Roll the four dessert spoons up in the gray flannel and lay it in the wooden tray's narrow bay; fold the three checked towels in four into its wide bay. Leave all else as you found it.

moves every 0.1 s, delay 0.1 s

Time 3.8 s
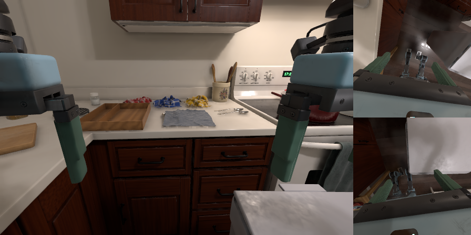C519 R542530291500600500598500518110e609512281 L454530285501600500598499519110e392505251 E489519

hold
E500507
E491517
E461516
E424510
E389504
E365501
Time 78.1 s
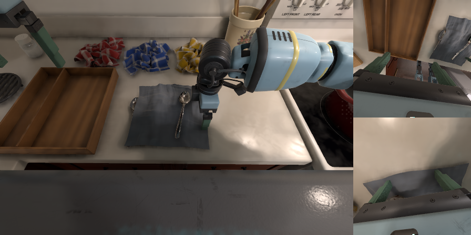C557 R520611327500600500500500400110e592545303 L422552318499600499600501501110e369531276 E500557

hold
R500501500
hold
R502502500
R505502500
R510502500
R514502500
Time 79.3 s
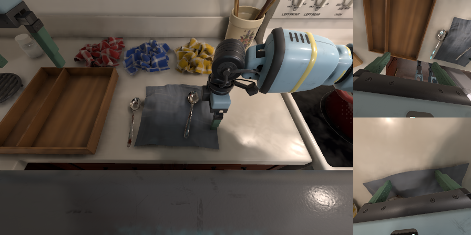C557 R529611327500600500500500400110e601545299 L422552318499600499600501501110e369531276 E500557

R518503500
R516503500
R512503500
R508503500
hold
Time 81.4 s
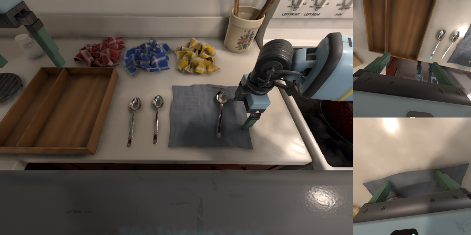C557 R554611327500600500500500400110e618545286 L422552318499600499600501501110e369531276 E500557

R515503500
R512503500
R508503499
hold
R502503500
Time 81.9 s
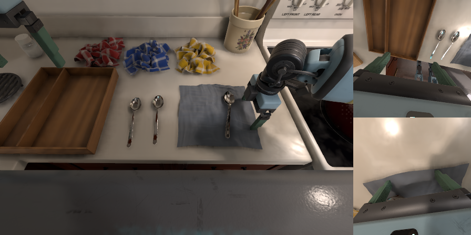C557 R560611327500600500500500400110e622545282 L422552318499600499600501501110e369531276 E500557

hold
hold
R501493500500500500496 L507503499500500500495e500495499
R501483501499499500500 L513506498501501500486e501491499
R500477504500495500496 L516509497e501493500
R498479506500491500500 L517514496501500499495e502494501
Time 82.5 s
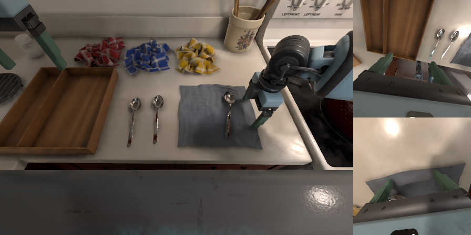C557 R561608328500600500500500400106e622543282 L425554317499600500600501500096e369529275 E500557

R497485508500487500496 L515517497
R496490509500484500500 L512516498500500500494
R496493509500483500496 L511517499
R496493510500483500500 L511517498500500500494
R495494510500483500496 L511517498
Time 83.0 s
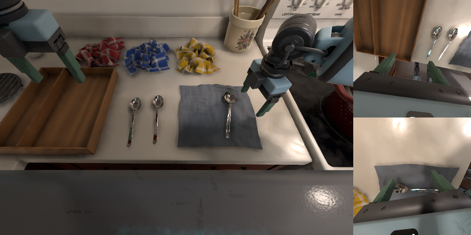C557 R559600332500600500529500404094e619540285 L433563316500600500600500500079e371529278 E500557

R495494509500484500500 L511517498500500499494
R496494509500484500496 L510517498
R496493509500483500500 L510516498500500500494
R496494509500483500496e493494506 L511516498
R496494510500484500500 L511516498500500500494
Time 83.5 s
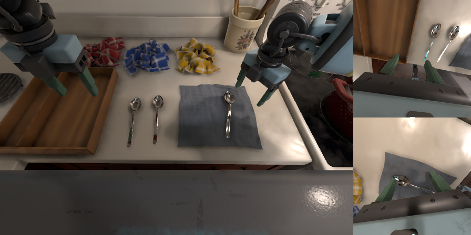C557 R557596337500600500555500417086e616539288 L439571315500600500600500500067e372533280 E500557

R496494510500484500496 L510517498
R495495509500483500500 L510516498500500500496e504503505
R495496508500483500496 L510516498
R496497508500484500500 L510515498500500500495
R495498509500484500496 L510515498
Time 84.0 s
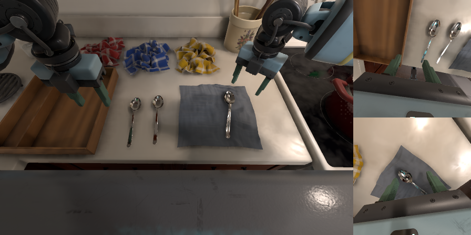C557 R554593342500600500581499441074e611537292 L445581313500600500600500500052e376536284 E500557

R495498509500483500500 L510515498500500499496
R495499508500483500496 L509515498
R495499508500483500500 L509515498500500500496
R495499508500484500496 L509514498
R495499509500484501500 L509514498500500500496
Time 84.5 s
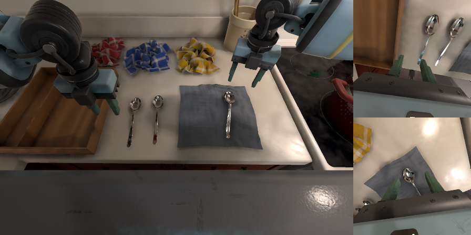C557 R552592347501600499594499467066e608537294 L450589312500600500600500500044e378539287 E500557

R494499509500483501496 L509515498
R495499508501484500500 L509515498
R496499506501487500496 L507511499
R497500505500491500500 L505507499
R498500503500495500496 L503504499
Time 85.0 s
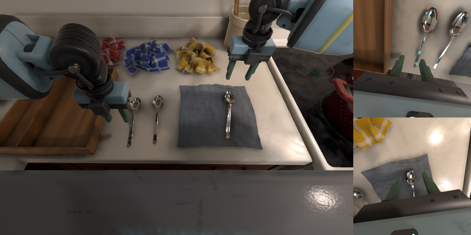C557 R549592351500600500600500498054e603538297 L455596311500600500600500500040e382543290 E500557

L501502500500500500497
R500500500500500500496 L500500500500500500497
hold
R500500499500500500496
hold
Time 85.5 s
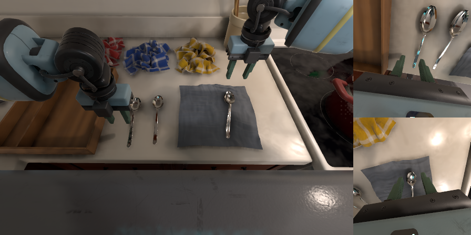C557 R548592352500600500600500501046e603538297 L455597311500600500600500500037e382543290 E500557

R500500500500500500496
hold
hold
hold
B500496500
B500488500
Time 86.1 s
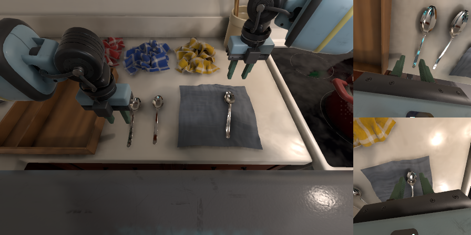C557 R548592352500600500600500501038e604538297 L455597311500600500600500500037e382543290 E500557

R502500500500500500497 B500481500
R504500500500500500497e499496500 B500475500
B500470500
B500469500
R500502500 L500501500 B500470500
